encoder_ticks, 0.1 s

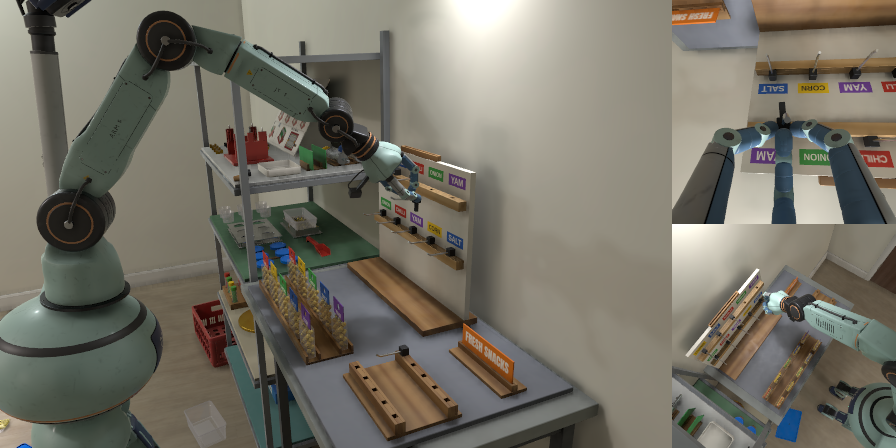R joints 10 24 95 20 11 -84, 680 -110 336, 71 -7 -70, 42 84 34, 11, tips 0 -16 146, 13 8 147, 8 -5 130. Torso joints 312. Base. Camera 102 -1073 636, 35 88 -31, 92 -38 -4
2166,2316,3132,2276,2174,1093,11,0,-16,146,13,8,147,8,-5,130,312,0,0,2048

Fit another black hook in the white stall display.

2155,2316,3094,2444,2213,934,0,0,-11,144,8,1,143,8,-5,130,312,0,0,2048
